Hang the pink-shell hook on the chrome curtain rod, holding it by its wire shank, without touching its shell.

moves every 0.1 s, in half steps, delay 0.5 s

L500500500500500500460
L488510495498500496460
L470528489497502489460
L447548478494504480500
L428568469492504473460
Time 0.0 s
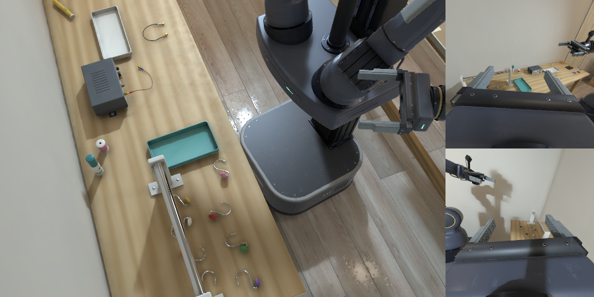C563 R492681451523507403406476476110e537642547 L564677369401508514514499599110e633650435

L412582466490506466460
L408588467488506462460
L405592473486506460460
L407594480484506461471
L408596491483506457500
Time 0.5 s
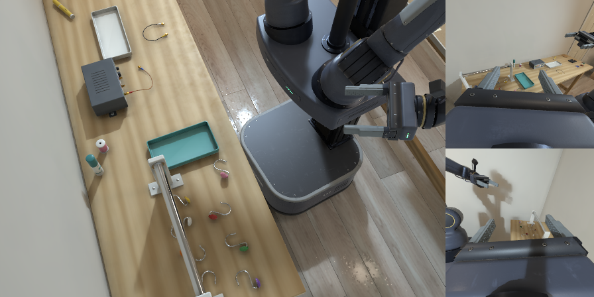C563 R492681451523507403406476476110e537642547 L555685366403519516516501599077e630648430

L411594500481506456500
L411594514478506453500
L418592528475506450500
L423588543472506450500
L429582557471506452500
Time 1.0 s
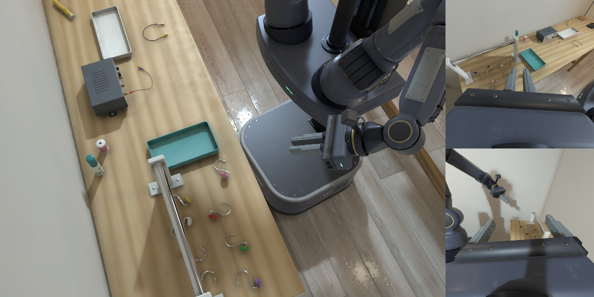C563 R492681451523507403406476476110e537642547 L533707359415550518523505597013e613642410

L435580565471506449500
L436580566471506449500e349508519
L442584561471506449500
L453582552474508452500
L468576535478506458500
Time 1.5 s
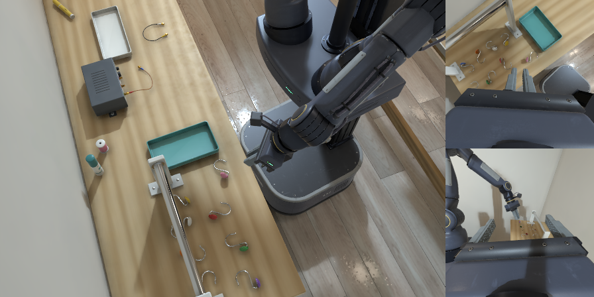C563 R492681451523507403406476476110e537642547 L507735365451587507535512593012e594642397

L485562513485504470500
L497540503492502482500
L501516499
L503502500500500500500
L503498500
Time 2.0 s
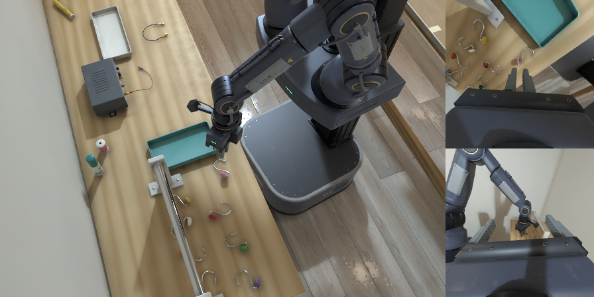C563 R492681451523507403406476476110e537642547 L491758381496599485549515586012e554646403

hold
hold
hold
hold
hold
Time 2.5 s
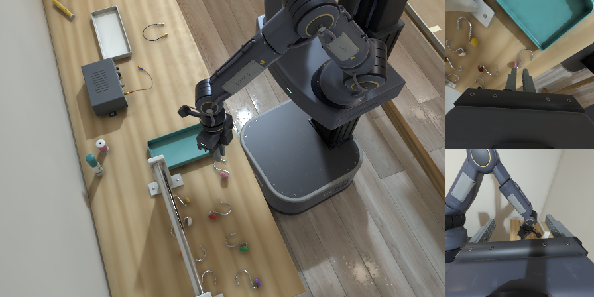C563 R492681451523507403406476476110e538643547 L490765382507598480551514585012e540653408

L503498500
hold
L503498500
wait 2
L499520499500502500500
L494544495500504500500
L493562493500504500500
L493566493500504500500
L494556497
L499538499
L500520500
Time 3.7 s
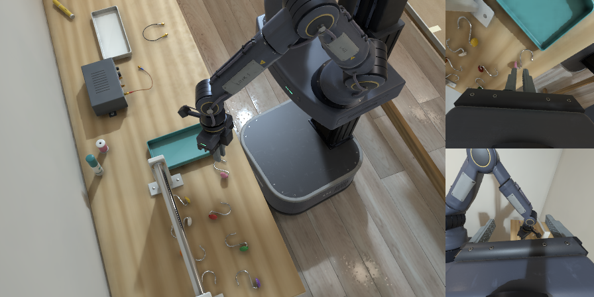C563 R492681451523507403406476476110e537642547 L490767382507598480551514585012e539654407

L503512500
hold
hold
hold
hold
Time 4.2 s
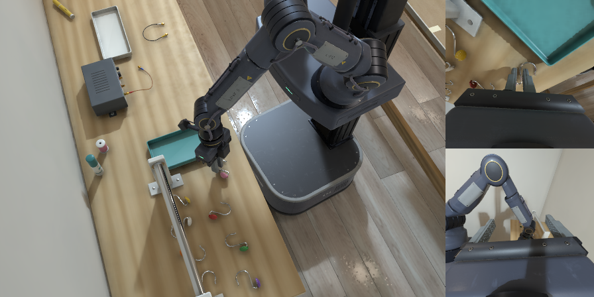C563 R492681451523507403406476476110e537643547 L488782380507598480554513583012e530662407

hold
L503500500500500500488
hold
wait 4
L500488500
L500466500
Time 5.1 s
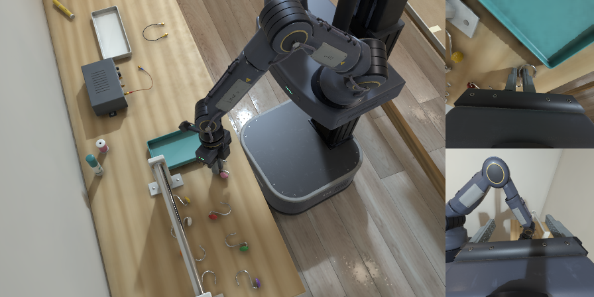C563 R492681451523507403406476476110e537643547 L488783380507598480554513583006e529663406

L495440490498504509500e541464491
L486418474497508521500e563450485
L474404457494512533500e580446481
L467398448492514541500
L465398441491516546500
L461394437489516550500
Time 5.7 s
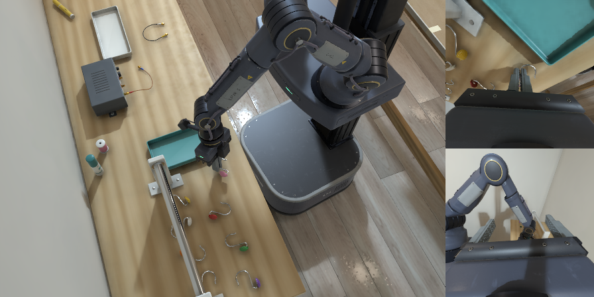C563 R492681451523507403406476476110e537643547 L488779380506598480554514583003e530661407

L458398434487516550500
L452400431485516552500
L443418426484516553500
L430442419482516552500
L423470418484514547500
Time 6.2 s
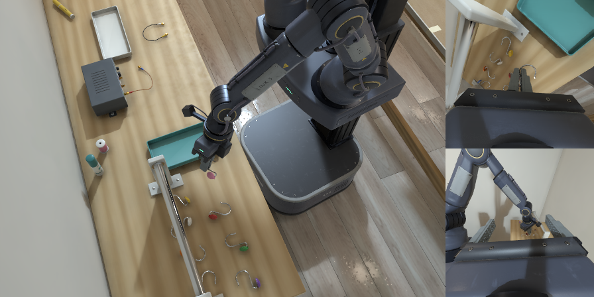C563 R492681451523507403406476476110e537643547 L480752367469592475555539574003e552648402

L424502432487508537500
L433518449491504524500
L449526475496502510500
L470520491
R503498503 L487512499
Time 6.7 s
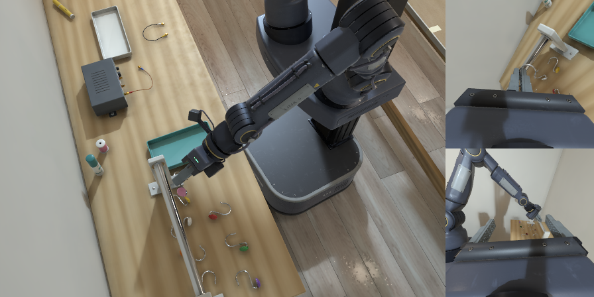C563 R492681451523507403406476476110e537643547 L463731347428563471538571559003e565648389

L499502501
hold
hold
hold
hold
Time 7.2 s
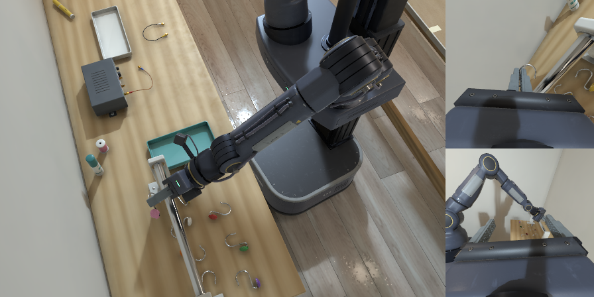C563 R492681451523507403406476476110e538643547 L450736337419550470529579554003e557659376

L507516504
L513528507e487504505
L520522508
L526506510
L527492512
L527486512
L529484510
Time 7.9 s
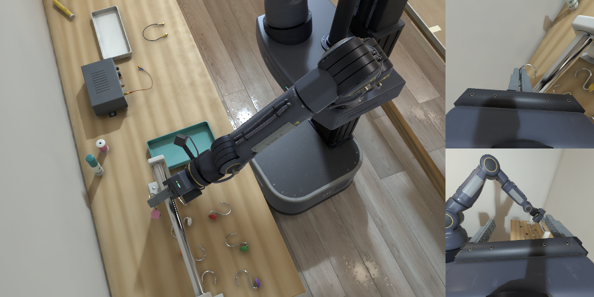C563 R492681451523507403406476476110e538643547 L450739337419550470529579554003e556660376

L530488511
L527492512501498501500
L524496509506496503500
L514498505519490506500
L506500503533480511500
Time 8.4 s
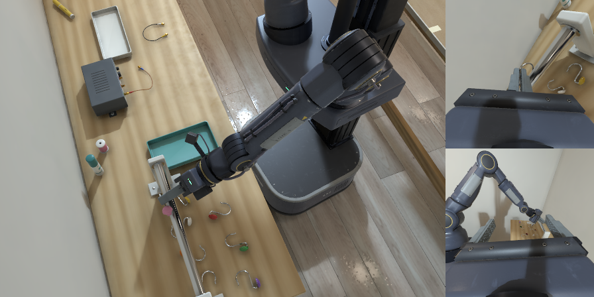C563 R492681451523507403406476476110e538643547 L457739340419550470529579554003e558657378

L501500501547470516500
L501498501556466522500
L500498500560462523500
L500498500562462524500
L499498501560462523500
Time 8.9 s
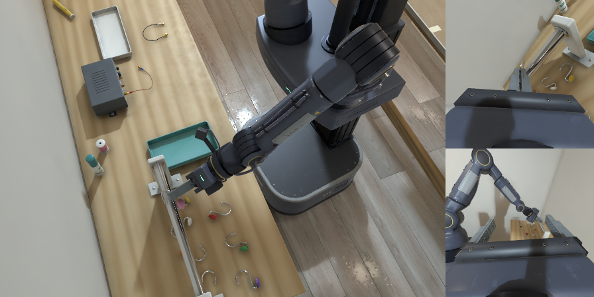C563 R492681451523507403406476476110e538643547 L462738342419550470523574563002e564655379

L500498500555466520500
L500498500540474515500
L501498501529482510500
L501498501516490506500
hold
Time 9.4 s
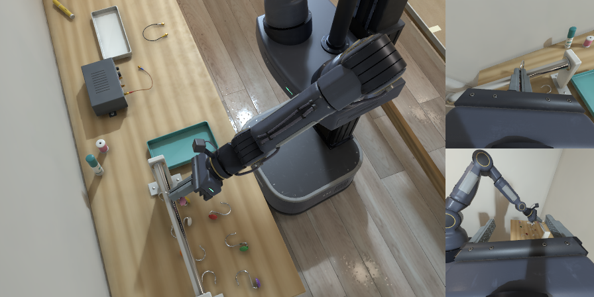C563 R492681451523507403406476476110e538643547 L462738342419550470484530594002e567657375

L501500501
hold
hold
hold
hold
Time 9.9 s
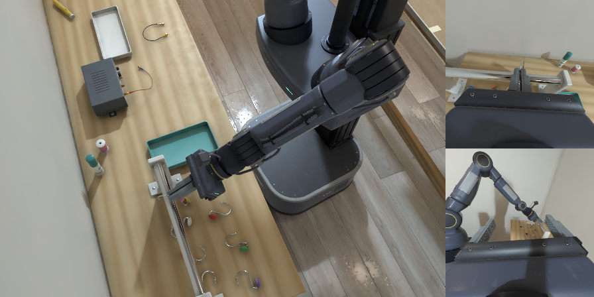C563 R492681451523507403406476476110e538643547 L462737341419550470465500594002e568658372

L504508501
L506518503501502499500
L506522503
L507520501
L507518504
L507516504
L507514504
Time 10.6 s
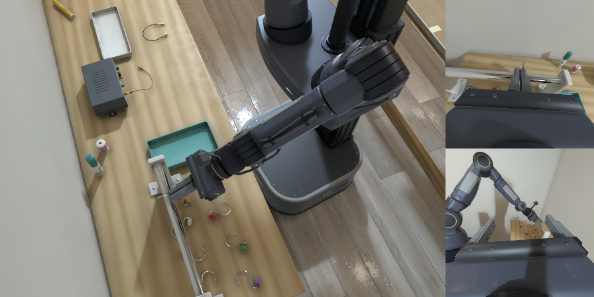C563 R492681451523507403406476476110e538643547 L462738342419550470465500594002e568659372

L509510502
L506506503
hold
L501498501
hold
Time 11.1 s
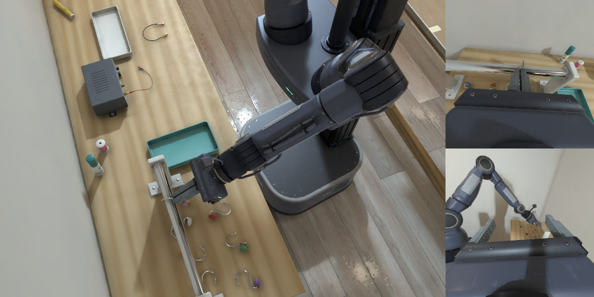C563 R492681451523507403406476476110e538643547 L463744342419550471466500594002e568662369

hold
hold
L501498501500500500523
hold
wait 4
L510494504
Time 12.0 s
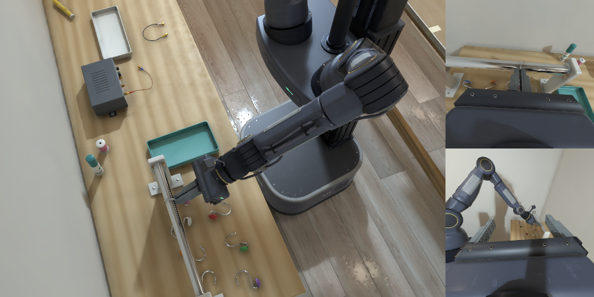C563 R492681451523507403406476476110e538643547 L464746342419550471466500594002e568662368

L526484510e517482511
L545472517e536470520
L559462522e556468522
L566458523e569468525
L568458524
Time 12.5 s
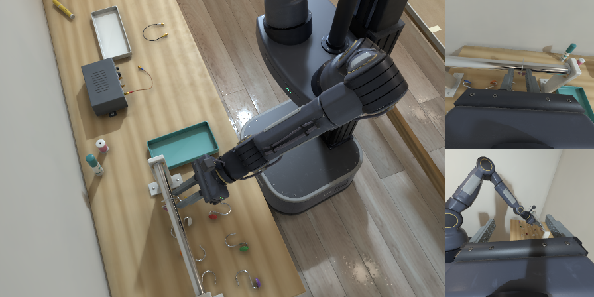C563 R492681451523507403406476476110e538643547 L464746342419551471466500594025e568662368

L558464523
L546470518
L527482512
L512492505
hold
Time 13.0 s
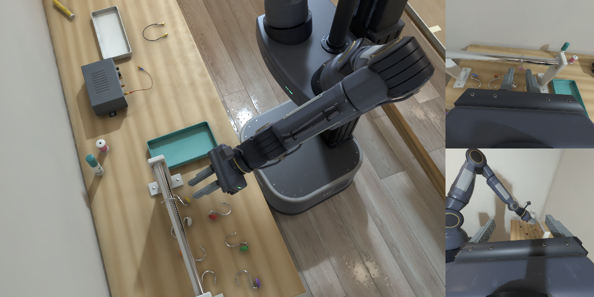C563 R492681451523507403406476476110e537642547 L474739346419550470466500594025e580655373

L501498501
hold
hold
hold
hold
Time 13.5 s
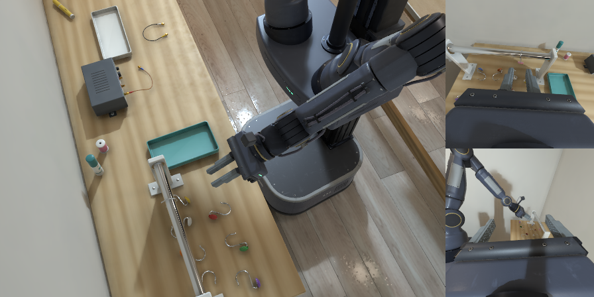C563 R492681451523507403406476476110e537642547 L486732350419551471466500594025e591650380

hold
hold
hold
hold
hold
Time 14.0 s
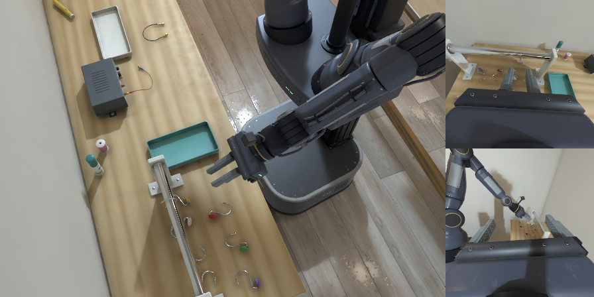C563 R492681451523507403406476476110e537642547 L486732350419551471466500594025e591650380

hold
hold
hold
hold
hold
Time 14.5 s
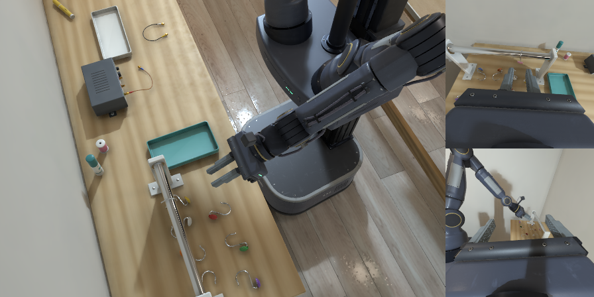C563 R492681451523507403406476476110e537642547 L486732350419551471466500594025e591650380

hold
hold
hold
hold
hold
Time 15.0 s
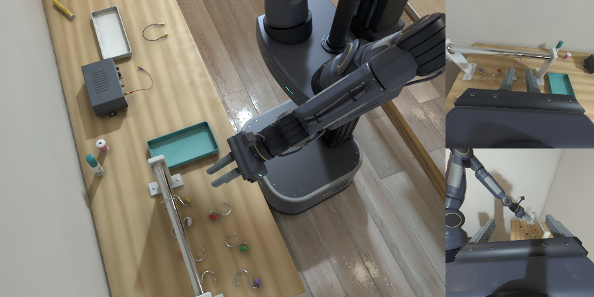C563 R492681451523507403406476476110e537642547 L486732350419551471466500594025e591650380

done
